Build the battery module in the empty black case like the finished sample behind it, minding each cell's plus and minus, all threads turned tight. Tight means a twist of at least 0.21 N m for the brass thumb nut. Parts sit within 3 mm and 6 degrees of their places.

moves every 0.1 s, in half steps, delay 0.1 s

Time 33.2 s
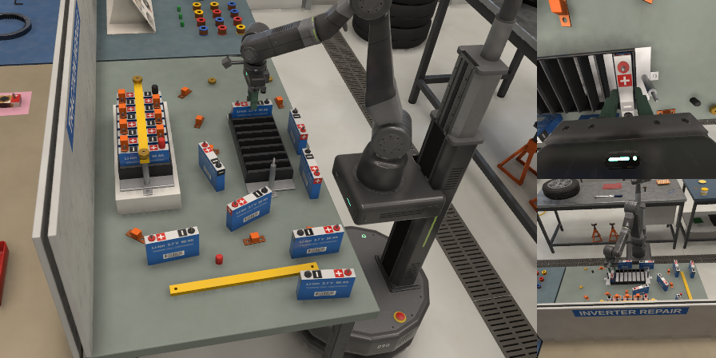C543 R507748597500600499477501597030e577637567

R529450487502536500500
R549458476500558500500
R563472471498574500500
R571484469498582500500
R571490467500584498500
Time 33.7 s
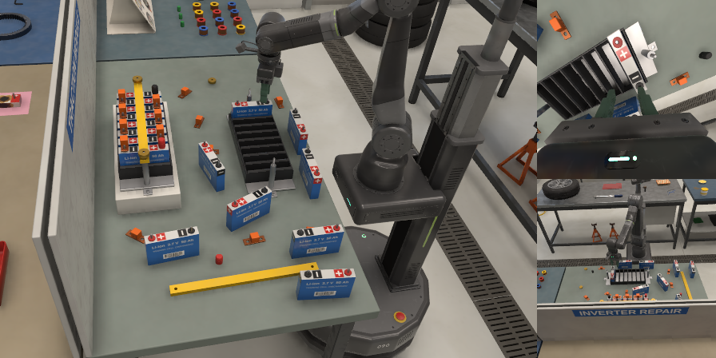C543 R519737592499600499525501597040e591632564

R571492467500584498500
R571496467500584500500
R569502467500584500500
R569510469500584498500
R557522473498570498500
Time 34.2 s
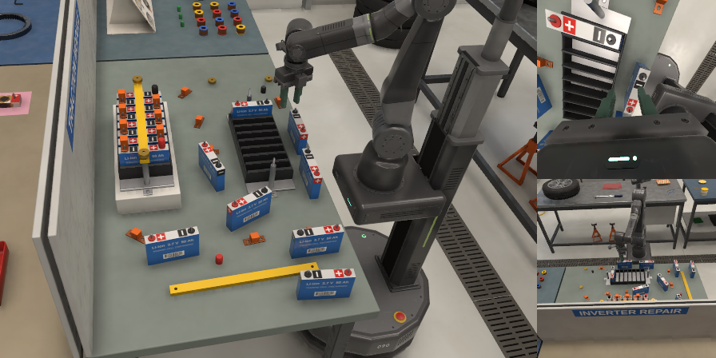C543 R538737583500600500587500550040e612630560

R537536482498546500500
R518534491500524500500
hold
hold
R500500500
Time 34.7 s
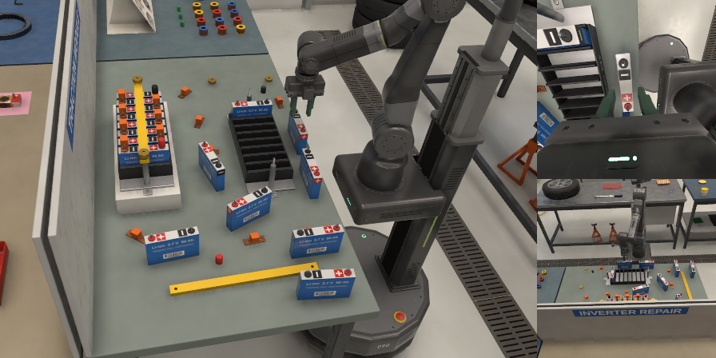C543 R545743580500600500598500522040e617630560

hold
R500510500
R498528500
R498540500
R498540500
R500530500
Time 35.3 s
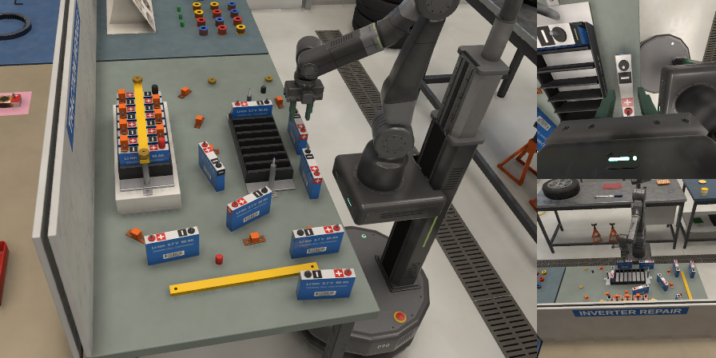C543 R545748580500600500598500522040e612630560

hold
R502502500
hold
R500500500500500500460
hold
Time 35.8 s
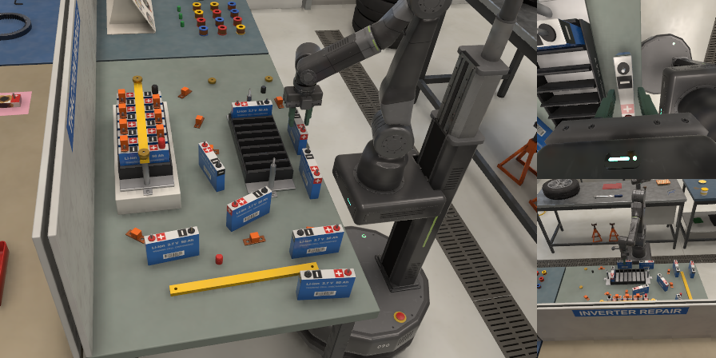C543 R545752580500600500598500522040e609630560

hold
hold
hold
hold
hold
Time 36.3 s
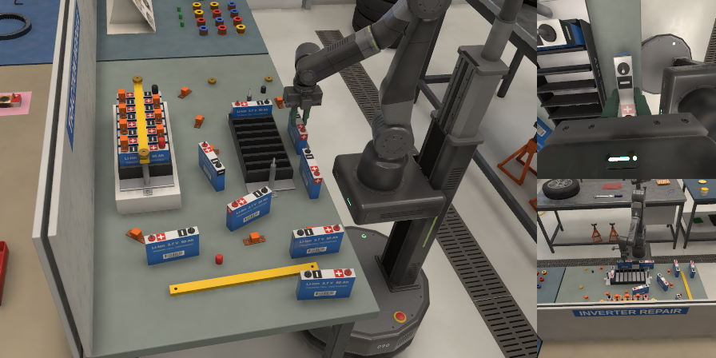C543 R545752581500600500598500522026e609630560

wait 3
R500502500
R498502500
hold
hold
R500478500500498500500
R500454498500492500500
R494426496500472502500
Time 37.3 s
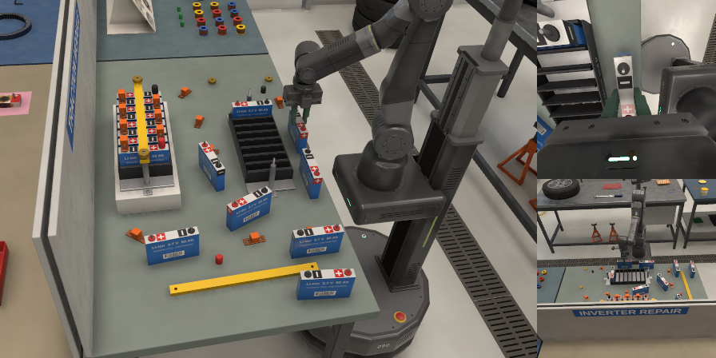C543 R544750581500600500597500523026e610630560

R484410495500450502500
R466428496502432500500
R450460496502422500500
R444478500502420500500
R450480506502420500500
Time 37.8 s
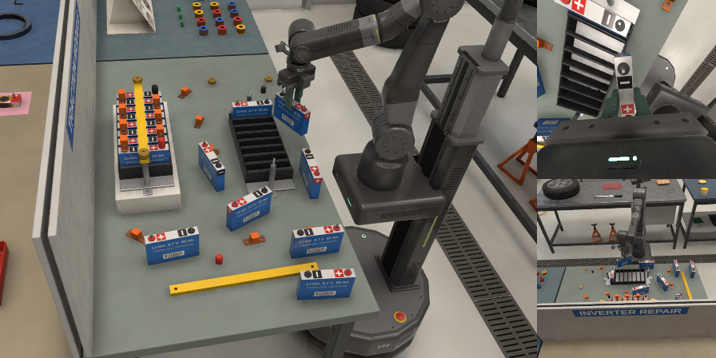C543 R536734579500600501569500572026e616630560

R460480512502420500500
R465478518502420500500
R467478521502420500500
R463484526502424500500
R443510525502444498500
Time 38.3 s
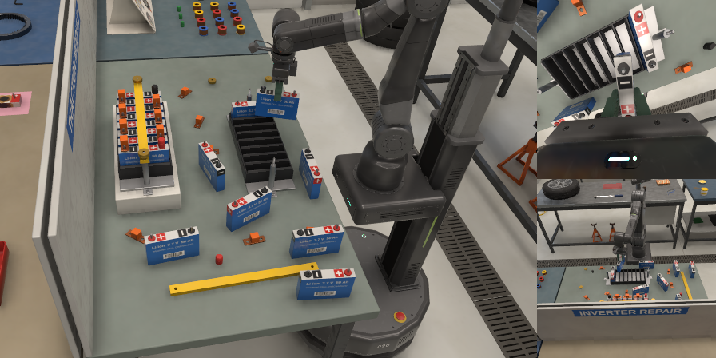C543 R525729584499600502501498600026e607630560

R425534521502466498500
R431540515502484500500
R454528508500494502500
R480512503
R496500500
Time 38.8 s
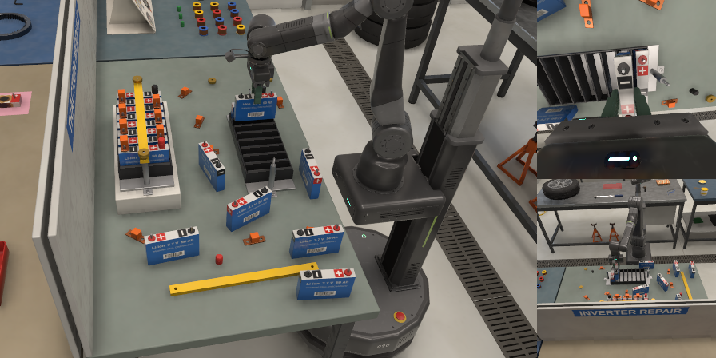C543 R509737588500600503477497597026e588633562

hold
hold
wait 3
R504494498
hold
hold
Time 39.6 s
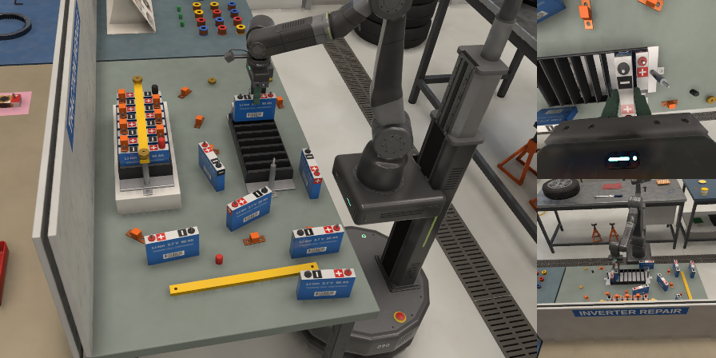C543 R509737588499600503477497597026e587633563

hold
R502500500
R504508500
R504518500
R504524500
R502526500
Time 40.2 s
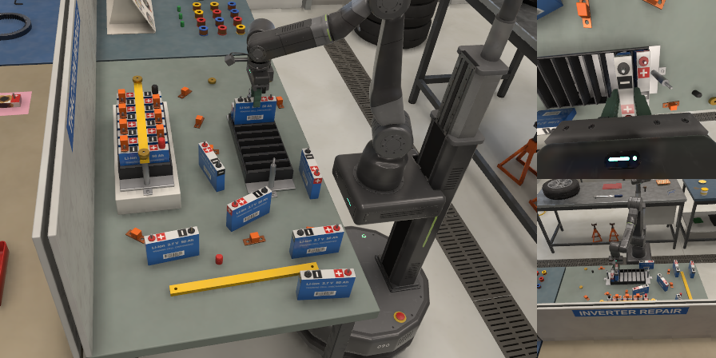C543 R509741588499600503477497597026e586634563

R502528500
R502526498
R502520498
R502516500
R502514500
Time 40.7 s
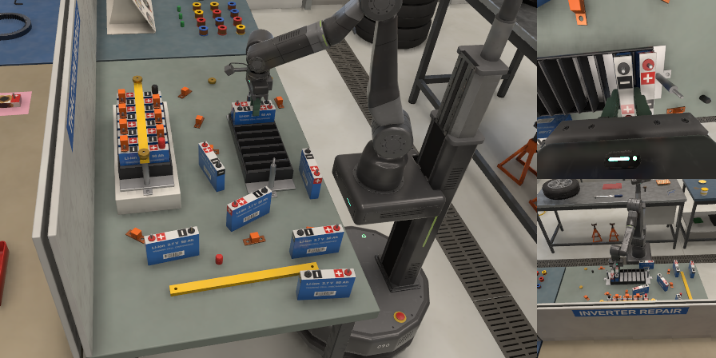C543 R509749588499600503477497597026e581635563

R502508500
hold
hold
R502502500500500500510
R502502500500500500504
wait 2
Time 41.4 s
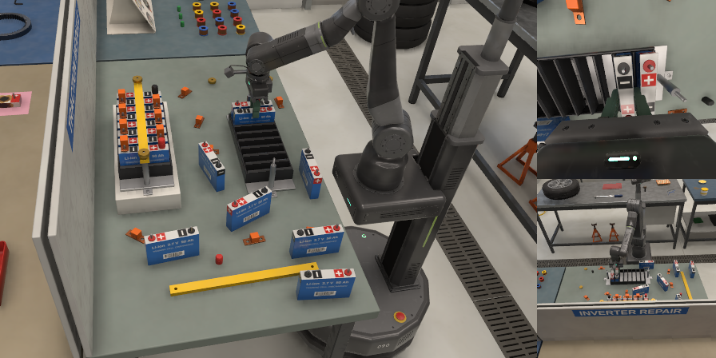C543 R509750588499600502477498597026e579635563

R502502500
hold
R502490500
R502468498
R495452486500508500510
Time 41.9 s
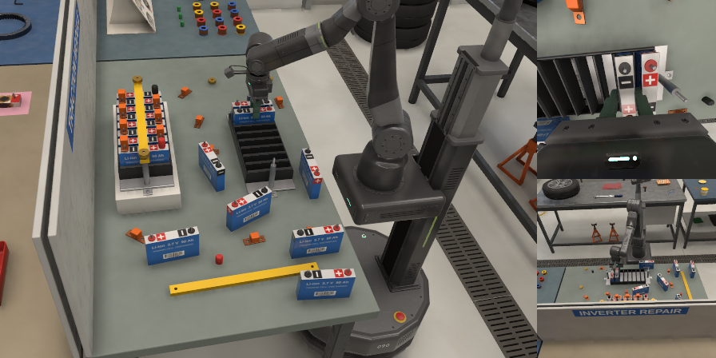C543 R509750588499600502478498597030e580635563

R482450463500524500500
R467462435500542500500
R454480412500558500500
R446492400498568502500
R443498396498570502500
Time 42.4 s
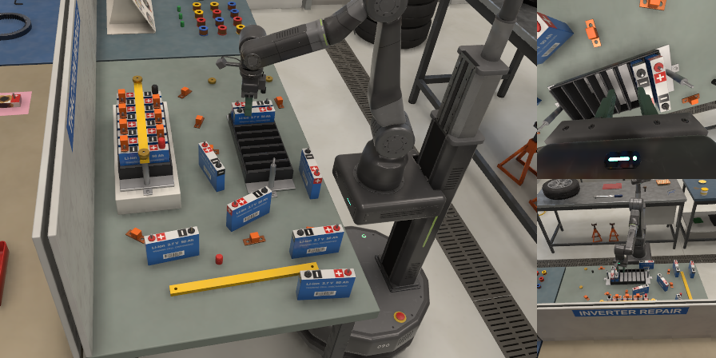C543 R503740575500600503507497600040e581635559

R445500396496570502500
R445500396496572502500
R445500398498572500500
R446502400498570500500
R454508416498558502500
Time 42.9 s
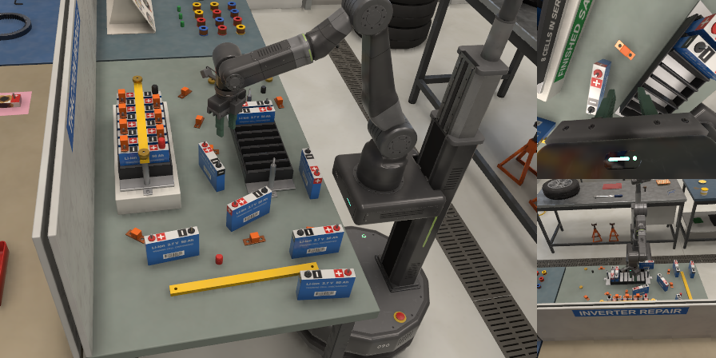C543 R487740547500600501567499574040e570640549

R471518443498538502500
R485520471498522500500
hold
hold
R504498502498500502500
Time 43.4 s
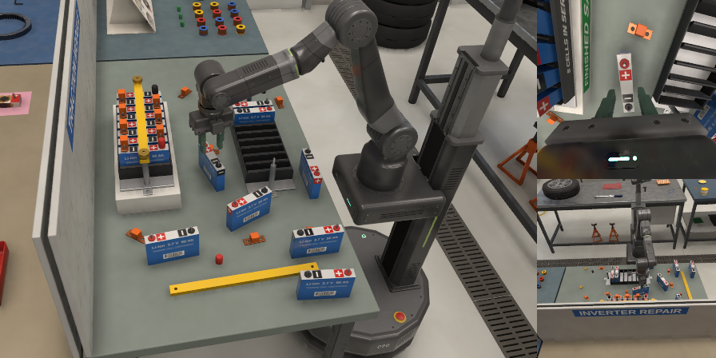C543 R480743533501600501588499548040e562644543

hold
hold
R502516502
R502534500
R500542500
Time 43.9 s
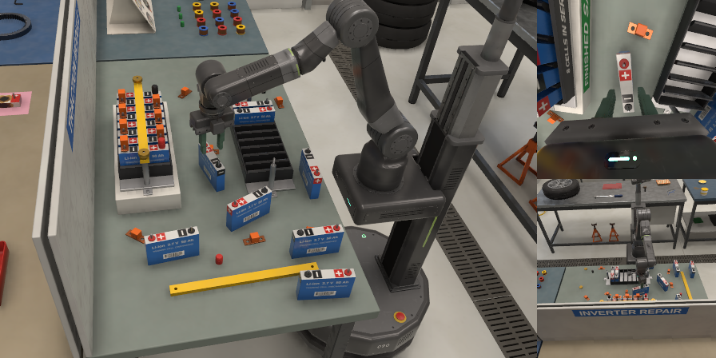C543 R480745533500600500588500548040e562644543

R502536500
R502522502
hold
hold
R502498500500500500460
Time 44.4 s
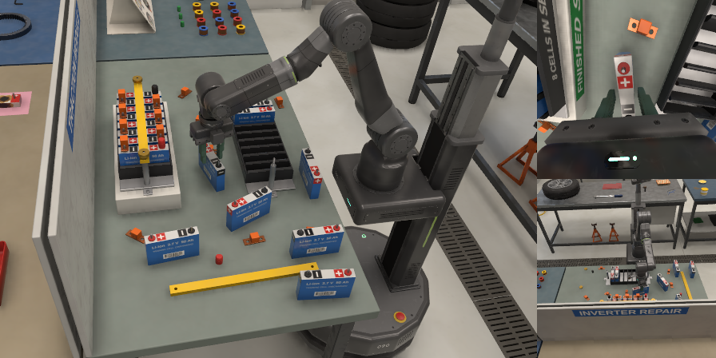C543 R480752533500600500588500548040e559646542

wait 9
R502498502
hold
hold
R502472504
R506444510500494500500
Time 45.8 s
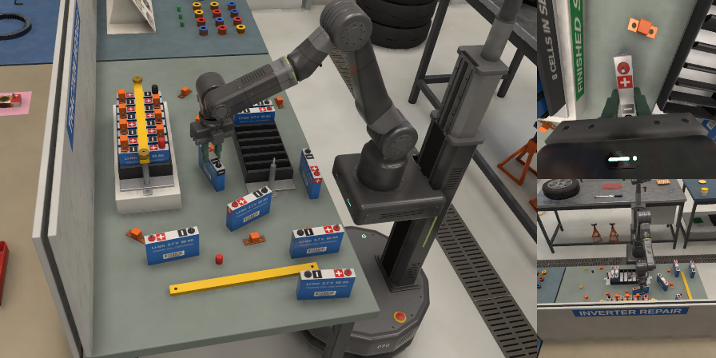C543 R480752533500600500588500548026e559646542

R523420533500474502500
R543414558502454500500
R560430583502436500500
R568458597502422500500
R573480605502416500500
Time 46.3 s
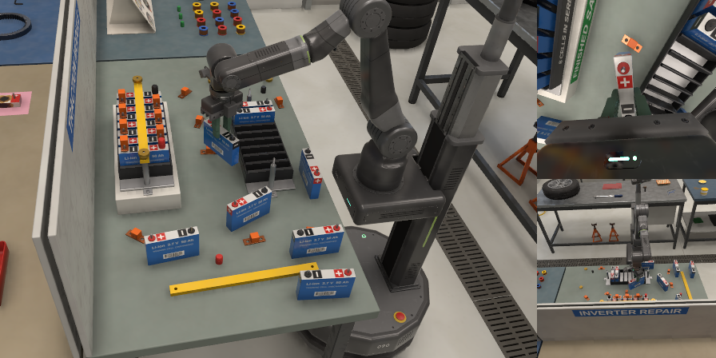C543 R488735545500600501568500573026e572638550

R573492605502416500500
R573498605504416498500
R570502599504420498500
R553510576502438500500
R536518548502460500500
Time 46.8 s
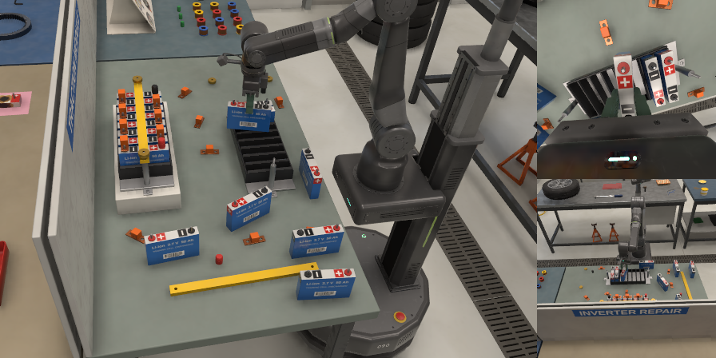C543 R507734573499600502496498600026e589633559

R517514521502480498500
R504502506
hold
R502496500
hold
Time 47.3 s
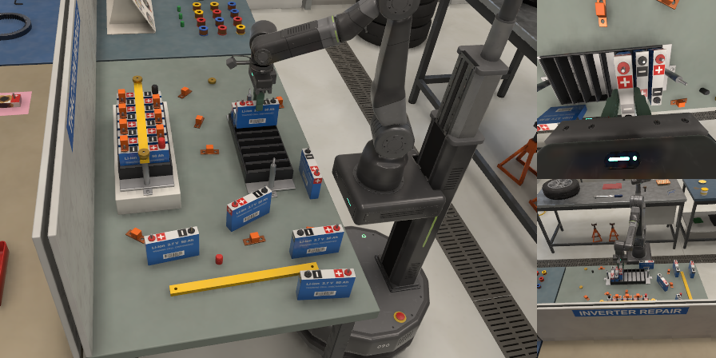C543 R511737580500600503477497597026e590633560

hold
R502502498
R502510498500500502500
R502520498
R504524500
R502528500
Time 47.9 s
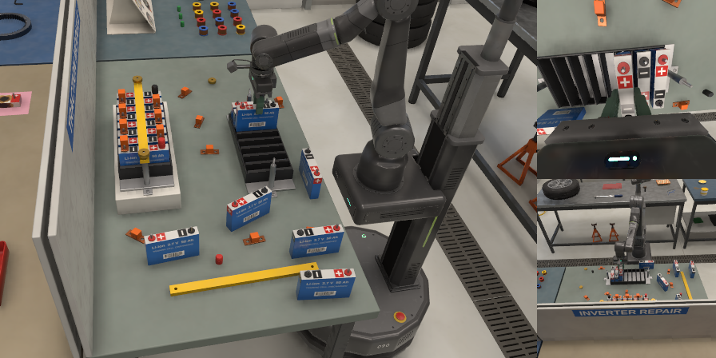C543 R512741579499600502477497597026e589633560

R502530500
R502524500
R502518500
R502516500
R502516500
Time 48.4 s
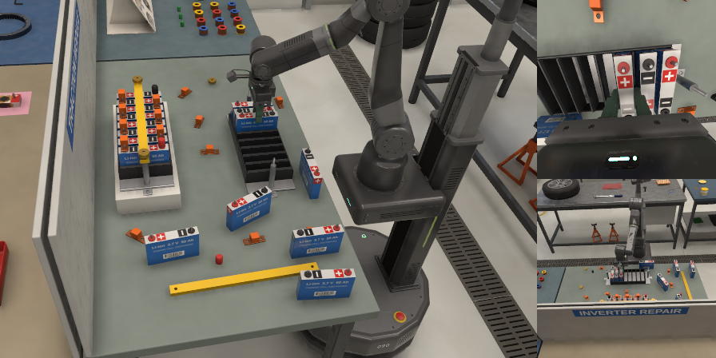C543 R512749579499600503477497597026e584634560

R502508500
hold
hold
R502504500502500500510
R502504500502500500504
hold
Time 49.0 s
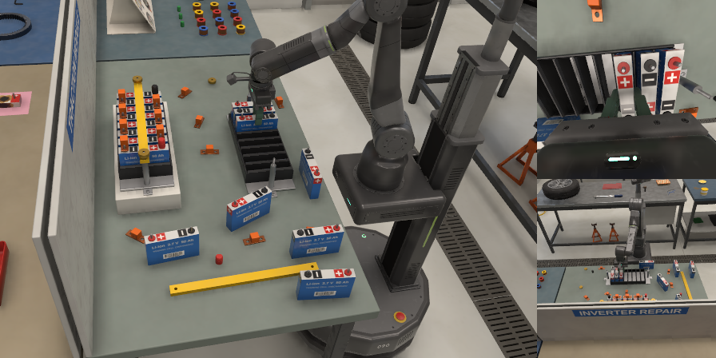C543 R512750579499600503477497597026e583634560

hold
hold
R502502500500500500500
R502490500
R502468500
R509450488500512500510
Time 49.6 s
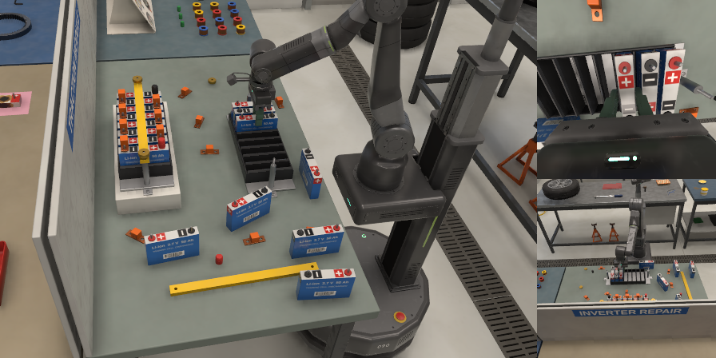C543 R512750579499600503477497597030e583634560

R527448467500530500500
R545460442498552502500
R563480423498572502500
R570494413498582502500
R574498411496586500500
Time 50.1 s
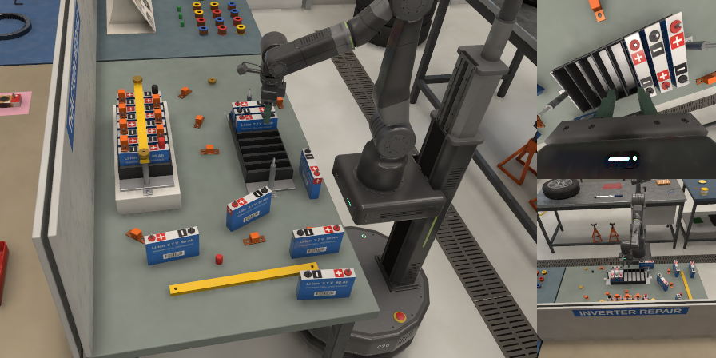C543 R521740568499600503514497599040e598631558

R576498411496586500500
R578498410496586500500
R578500412496586500500
R578500414496584500500
R567508427498570500500
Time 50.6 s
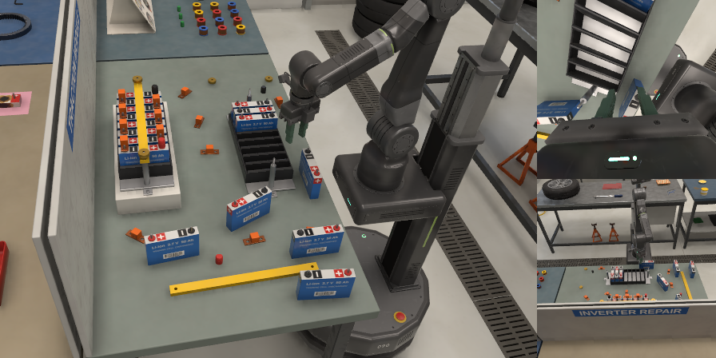C543 R541739544499600501582500558040e617630562

R546520450498548498500
R525522473498528498500
R510512490
R502504498498502500500
hold
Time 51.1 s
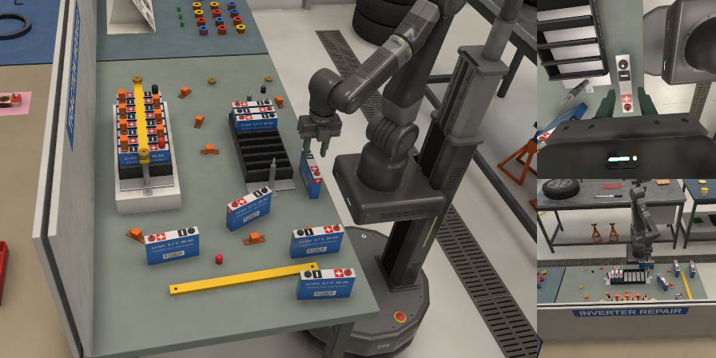C543 R553743532500600501598500521040e620630566

hold
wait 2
R498500498
R496500498
hold
R500500500
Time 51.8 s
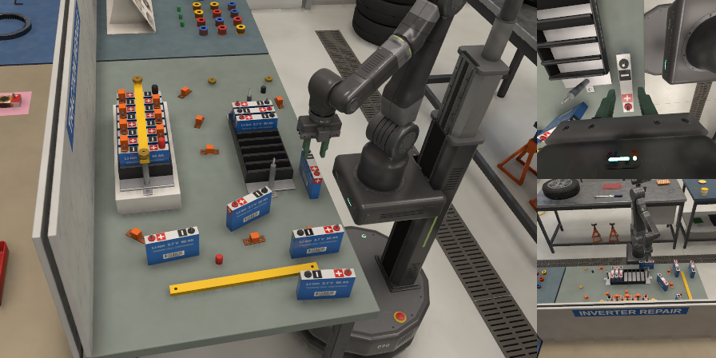C543 R552743532500600500598500521040e619630565

hold
R500504500
R500518500
R500534500
R500542500
R500538500
